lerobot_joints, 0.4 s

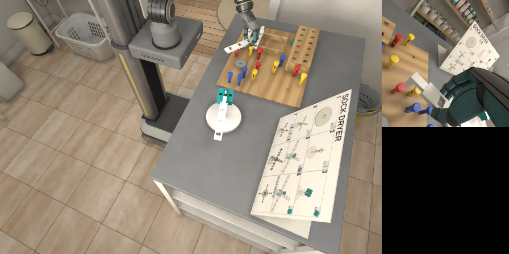R joints -95 27 -93 120 -4 37 45, 454 5 1046, -6 -9 -99, 80 -60 0, 22, tips 12 23 104, 18 57 105, 4 58 105. Torso joints 586. Base. Camera 595 -787 1717, -26 43 -87, 91 40 -7
{"j1.pos": -95.0, "j2.pos": 27.1, "j3.pos": -92.8, "j4.pos": 120.3, "j5.pos": -3.7, "j6.pos": 36.6, "j7.pos": 45.4, "grip.pos": 27, "thumb_x.pos": 12.1, "thumb_y.pos": 22.6, "thumb_z.pos": 104.2, "index_x.pos": 17.9, "index_y.pos": 56.6, "index_z.pos": 105.3, "middle_x.pos": 3.6, "middle_y.pos": 57.7, "middle_z.pos": 105.4, "t1.pos": 586.5, "forward.pos": 0.0, "left.pos": 0.0, "turn_left.pos": 0.0}

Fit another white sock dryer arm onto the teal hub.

{"j1.pos": -86.7, "j2.pos": 29.9, "j3.pos": -100.8, "j4.pos": 122.5, "j5.pos": -6.0, "j6.pos": 38.1, "j7.pos": 46.0, "grip.pos": 9, "thumb_x.pos": 12.8, "thumb_y.pos": 31.4, "thumb_z.pos": 102.2, "index_x.pos": 17.5, "index_y.pos": 50.4, "index_z.pos": 103.9, "middle_x.pos": 3.6, "middle_y.pos": 55.2, "middle_z.pos": 104.7, "t1.pos": 586.5, "forward.pos": 0.0, "left.pos": -0.1, "turn_left.pos": 0.0}
